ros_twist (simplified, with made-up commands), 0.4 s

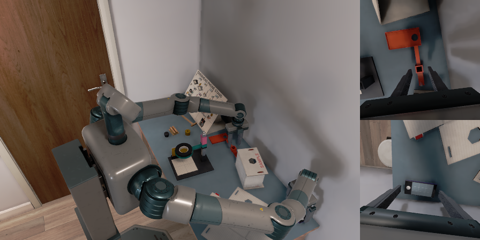R 746 -417 41, 10 -2 -99, 21 98 1, 128. L 778 86 58, 1 0 -100, 96 -27 1, 53. Base. Camera -147 -739 1317, 41 63 -66, 83 -56 -2

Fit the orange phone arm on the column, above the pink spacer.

right_twist: {linear: {x: 0.000, y: 0.000, z: 0.000}, angular: {x: 0.00, y: 0.00, z: 0.00}}
right_gripper: {position: 0.128}
left_twist: {linear: {x: -0.006, y: -0.002, z: -0.076}, angular: {x: 0.00, y: 0.00, z: -0.02}}
left_gripper: {position: 0.053}
cmd_vel: {linear: {x: 0.000, y: 0.000}, angular: {z: 0.000}}
